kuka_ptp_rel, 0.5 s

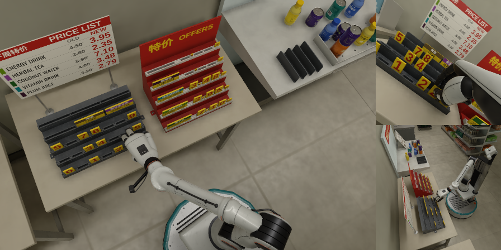R joints -24 -10 130 -91 28 91, 608 155 71, 40 -2 -92, 91 -6 40, 12, tips 24 69 172, 30 104 178, 5 101 178, -13 47 95, -28 47 89. Torso joints 262. Base. Camera 223 278 1353, 24 -28 -93, -58 -81 9

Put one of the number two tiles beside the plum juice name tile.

PTP_REL {A1 -0.06, A2 0.93, A3 0.96, A4 -4.25, A5 -0.08, A6 4.72}
GRIP(12.1)
